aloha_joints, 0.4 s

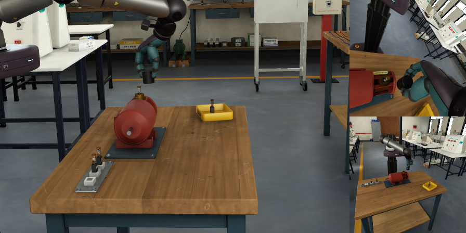R joints 7 74 65 63 -31 91 -117, 512 239 198, 2 0 -100, -95 31 -2, 29, tips 15 25 124, 24 69 125, 6 68 125, -10 43 56, -22 42 51. Torso joints 833. Base. Camera 1358 -1442 531, -40 88 -25, 91 40 -3
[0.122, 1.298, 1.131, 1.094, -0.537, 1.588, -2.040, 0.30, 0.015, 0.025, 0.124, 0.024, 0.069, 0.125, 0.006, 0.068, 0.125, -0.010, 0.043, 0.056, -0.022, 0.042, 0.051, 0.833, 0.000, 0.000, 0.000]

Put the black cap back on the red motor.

[0.071, 1.274, 1.137, 1.140, -0.809, 1.904, -2.653, 0.15, 0.018, 0.053, 0.114, 0.021, 0.054, 0.121, 0.005, 0.055, 0.120, -0.010, 0.043, 0.056, -0.021, 0.042, 0.051, 0.833, 0.000, 0.000, 0.000]
